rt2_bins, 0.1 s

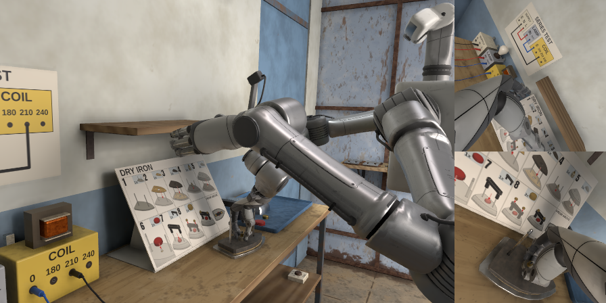R 502 239 41, 0 -2 -100, 99 -11 0, 16, tips 16 33 134, 26 64 135, 7 66 136, -11 46 60. L 412 514 391, 81 -59 -8, -54 -78 31, 104, tips 9 10 133, 25 -112 135, 6 -113 135, -11 -113 131. Base. Camera -141 1058 448, 65 -75 -13, -75 -66 3

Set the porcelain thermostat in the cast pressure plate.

0 128 128 128 128 128 128 213 128 127 128 128 129 128 128 129 128 128 128 128 128 128 128 128 128 128 0 128 128 128 128 128 128 128 128 128 128 128 128 128 128 128
